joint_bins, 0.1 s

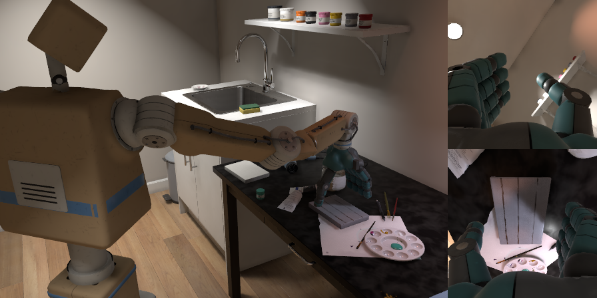R joints 44 50 38 39 -92 20, 567 -639 830, 1 -1 -100, 70 -71 1, 154, tips 0 -91 181, 43 88 184, 14 88 184, -14 88 184, -43 88 184. L joints 29 20 52 -14 91 88, 595 235 1091, 16 -55 82, 1 -83 -56, 55, tips 0 42 181, 43 -39 184, 14 -39 184, -14 -39 184, -43 -39 184. Torso joints 490. Camera -755 -709 1525, 87 33 -37, 33 -94 -5

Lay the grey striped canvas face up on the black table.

128 128 128 128 128 128 250 128 128 128 128 128 128 128 128 128 128 128 128 128 128 128 128 128 128 128 128 128 90 128 128 128 128 128 128 128 128 128 128 128 128 128 128 128 128
